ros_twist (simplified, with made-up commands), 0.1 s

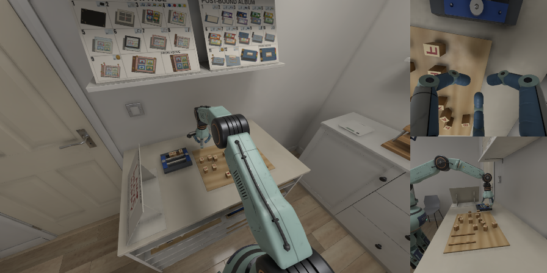R 675 -65 73, 4 -2 -100, 92 -40 5, 33, tips 0 -24 132, 21 12 133, -21 13 133. Base. Camera 47 177 722, 70 -29 -65, -39 -92 0

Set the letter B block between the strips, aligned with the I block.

twist: {linear: {x: -0.031, y: -0.291, z: 0.001}, angular: {x: 0.03, y: 0.03, z: 0.16}}
gripper: {position: 0.033}
thumb: {thumb_x: 0.000, thumb_y: 0.000, thumb_z: 0.000}
index: {index_x: 0.000, index_y: 0.000, index_z: 0.000}
middle: {middle_x: 0.000, middle_y: 0.000, middle_z: 0.000}
cmd_vel: {linear: {x: 0.000, y: 0.000}, angular: {z: 0.00}}
